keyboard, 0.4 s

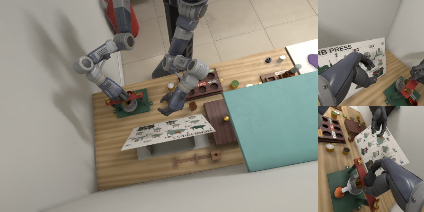R -323 783 336, 0 100 0, 79 0 -61, 55, tips 15 12 124, 24 82 125, 7 82 125, -10 40 66, -21 39 60. L -104 748 251, -70 71 6, 9 0 100, 27, tips 16 -26 124, 24 -68 126, 7 -68 125, -10 -40 66, -21 -39 59. Base. Camera 999, -15 94 31, 99 16 0

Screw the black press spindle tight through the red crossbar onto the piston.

R> a3 f1 s2 L> x1
